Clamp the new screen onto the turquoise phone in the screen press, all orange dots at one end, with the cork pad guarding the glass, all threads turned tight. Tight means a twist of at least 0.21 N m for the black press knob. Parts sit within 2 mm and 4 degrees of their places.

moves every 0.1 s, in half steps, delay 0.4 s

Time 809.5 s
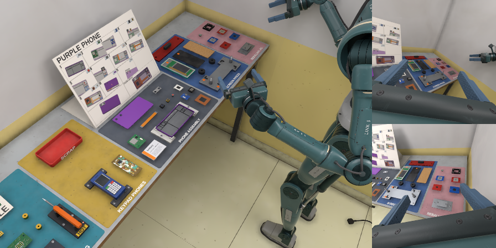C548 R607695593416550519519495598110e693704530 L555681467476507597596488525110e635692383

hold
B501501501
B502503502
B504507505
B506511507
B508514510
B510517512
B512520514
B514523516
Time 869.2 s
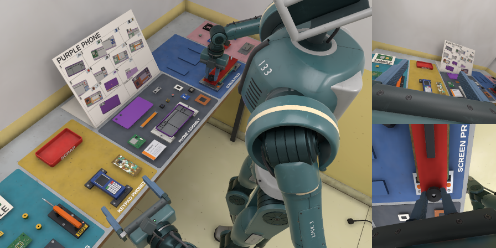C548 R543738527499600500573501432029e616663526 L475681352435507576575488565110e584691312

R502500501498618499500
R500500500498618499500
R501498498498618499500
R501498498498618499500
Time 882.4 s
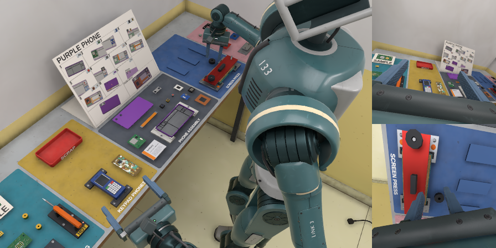C548 R546731558499600500400499501043e605684513 L475681352435507576575488565110e584691312

R499528504502480501500
R500518500500490500500
R500510500
hold
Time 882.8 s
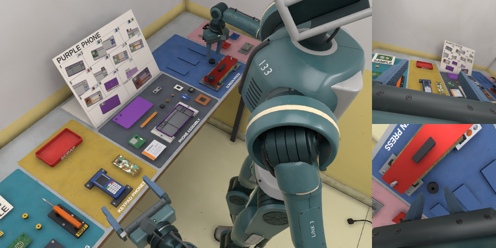C548 R547738567499600499415499448043e604679518 L475681352435507576575488565110e584691312

hold
R500500500
hold
R500508500503500499500
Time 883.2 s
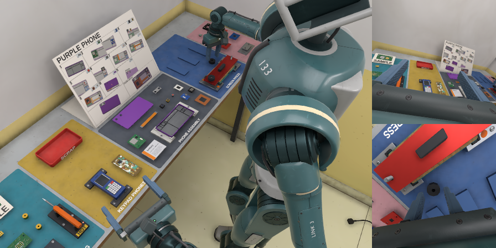C548 R547741567499600499418498442043e604679518 L475681352435507576575488565110e584691312

R503520499504502499500
R503524499503502499500
R503522499
R500514500
hold
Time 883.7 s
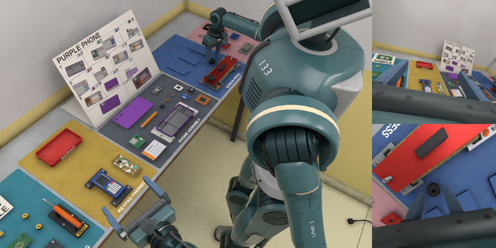C548 R547743567499600501418500443043e604680517 L475681352435507576575488565110e584691312

hold
hold
R500500500503500499477
hold
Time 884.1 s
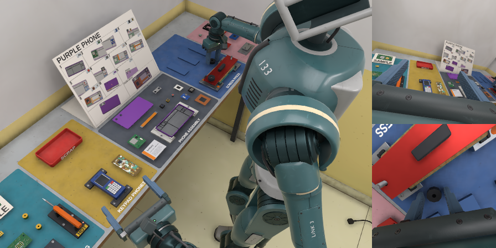C548 R548747567500600501418500443043e603681517 L475681352435507576575488565110e584691312

R500500500500500500500
hold
hold
hold
R500494500500488500500
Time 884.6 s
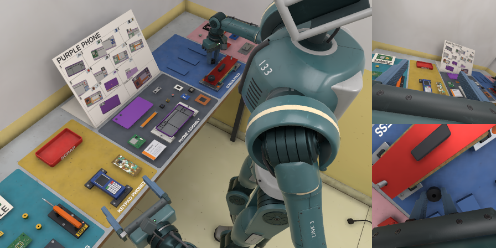C548 R548747567500600501418501443029e603681517 L475681352435507576575488565110e584691312

R500482500500468500500
R500470500500442500500
R500466500500416500500
R503466499500402500500
R504468499500400500500
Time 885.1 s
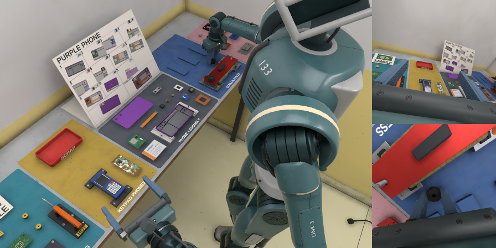C548 R548745567500600502425501434029e604680518 L475681352435507576575488565110e584691312

R509470499500400500500
R515472499499400502500
R522476499499398502500
R525482500500398500500
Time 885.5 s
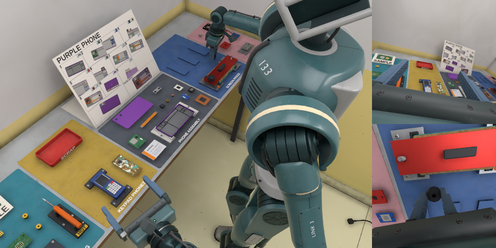C548 R548737567499600502485501401029e609672523 L475681352435507576575488565110e584691312

R530488500500396500500
R532492499500398500500
R532496499500396500500
R532498500500398500500
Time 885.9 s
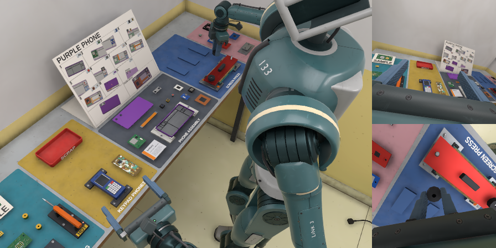C548 R552733567498600501549501413029e615663526 L475681352435507576575488565110e584691312

R534498501500398500500
R534498499500398500500
R532500499499402502500
R532502500499412502500
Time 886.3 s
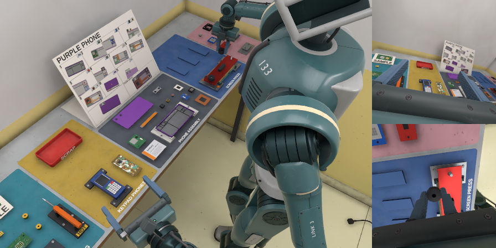C548 R559731567499600499598501482029e620658526 L475681352435507576575488565110e584691312

R528502499500430500500
R522504499500452500500
R513506500500472500500
R506508500500486500500
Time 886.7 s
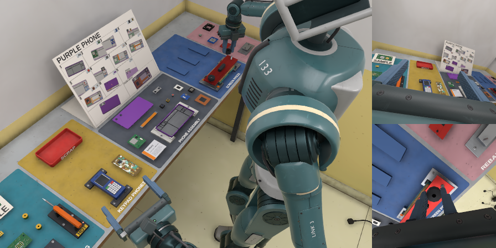C548 R566731567499600498589501545029e625654525 L475681352435507576575488565110e584691312

R502508501500494500500
hold
hold
hold
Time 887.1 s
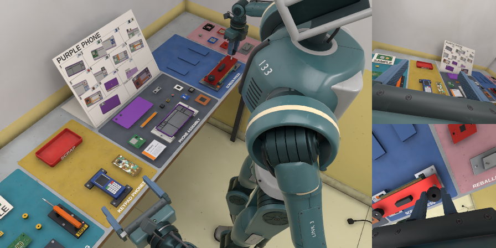C548 R570732567500600498570501571029e626654524 L475681352435507576575488565110e584691312

R500502500502498501500
R500504500504498499500
R500504500504500499500
R500504500
hold
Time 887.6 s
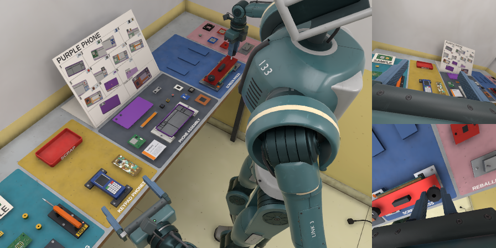C548 R570733567500600499569501573029e626654524 L475681352435507576575488565110e584691312

hold
hold
hold
hold
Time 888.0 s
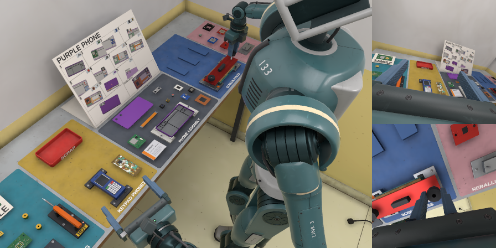C548 R570733567500600501569499573029e626654524 L475681352435507576575488565110e584691312

R500504500
R500508500
R500510500
R500510500
R500510500
R500510500
R500508500
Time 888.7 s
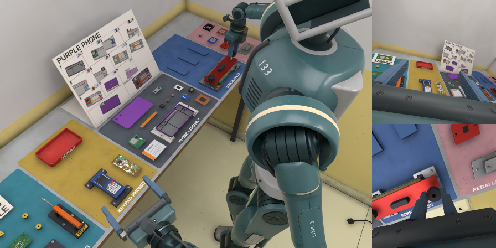C548 R570735567500600501569500573029e626654524 L475681352435507576575488565110e584691312

R501504498500502500500
hold
hold
R501500498500546500500
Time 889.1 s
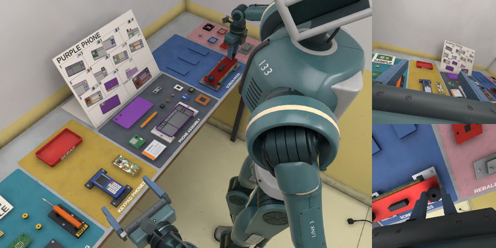C548 R570737567500600501569500573029e625655524 L475681352435507576575488565110e584691312

R501500498501594498500
R501500498501614498500
R501500498501616498500
R501500498501616498500
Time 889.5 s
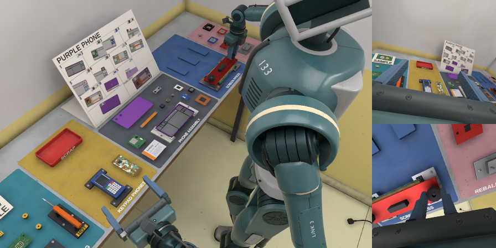C548 R570737567500600501578500562029e625656523 L475681352435507576575488565110e584691312

R501500498501614498500e495522490
R501500498499614497500
R501500498499614497500
R501500498499614497500
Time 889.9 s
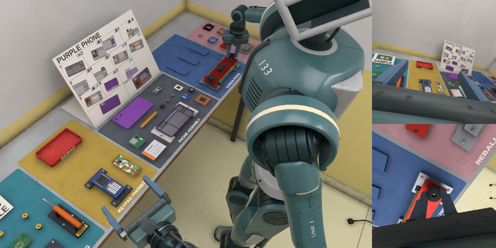C548 R570737567500600501600500492029e625662520 L475681352435507576575488565110e584691312

R501500498499614497500
R500500500498614499500
R498500499498614499500
R498500499498616499500
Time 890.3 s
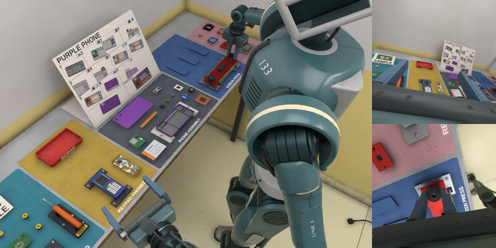C548 R570737567501600501559500419029e624668517 L475681352435507576575488565110e584691312

R498500499498616499500
R498500499497614501500
R498500499497614501500
R498500499497614501500
